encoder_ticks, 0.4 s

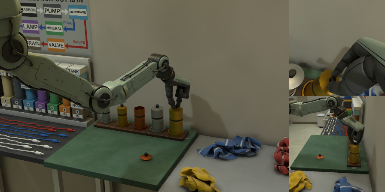R joints 4 47 58 -1 -65 2, 873 -37 159, 4 0 -100, 99 -10 4, 6, tips 20 36 149, 22 69 151, 8 54 76, -14 52 67. Torso joints 672. Base. Camera -595 -1107 895, 71 61 -36, 64 -77 -4
2092,2579,2705,2037,1306,2070,6,20,36,149,22,69,151,8,54,76,-14,52,67,672,0,0,2048

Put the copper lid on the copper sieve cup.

2097,2535,2836,2044,1222,2059,23,20,26,149,20,83,150,8,54,84,-13,49,77,672,0,0,2048
